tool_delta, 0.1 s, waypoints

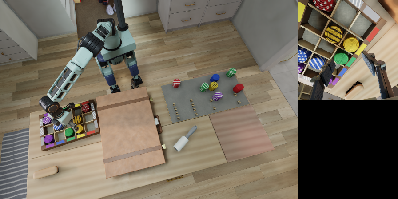R -505 971 208, -7 98 -18, 92 0 -40, 78. Base. Camera 1116, -1 93 37, 100 1 0

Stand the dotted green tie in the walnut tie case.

R540544451499500497500 B500499500
